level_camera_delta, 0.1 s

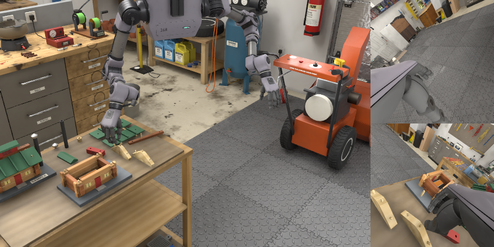R -324 906 1463, 8 100 -4, -39 0 -92, 24, tips 15 27 124, 22 66 126, 5 66 126, -11 40 66, -27 38 60. L 442 906 1837, 0 100 0, -35 0 94, 96, tips 15 12 123, 26 -105 124, 5 -106 125, -16 -106 122, -40 -102 103. Base. Camera 1755, 0 49 87, 100 1 0

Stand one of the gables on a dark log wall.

R507508509497517495501t500500500i500500500m500500500r500500500l500500500 L500500500500500500500
